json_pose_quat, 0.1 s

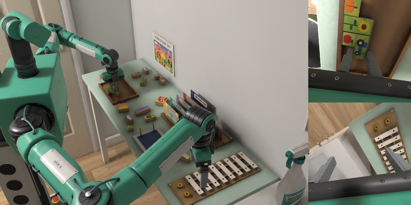R 601 -399 220, 0 0 -100, 0 100 0, 110. L 353 457 42, 1 0 -100, 95 32 0, 30. Base. Camera 393 -1112 1004, 9 82 -57, 99 -15 -6
{"right": {"position": [0.601, -0.399, 0.220], "rotation": [0.001, 0.000, -1.000, 0.000], "gripper": 0.110}, "left": {"position": [0.353, 0.457, 0.042], "rotation": [0.003, 0.583, 0.813, 0.000], "gripper": 0.030}, "base": [0.000, 0.000, 0.000]}

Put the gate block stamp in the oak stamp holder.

{"left": {"position": [0.358, 0.444, 0.064], "rotation": [0.004, 0.581, 0.814, 0.000]}}
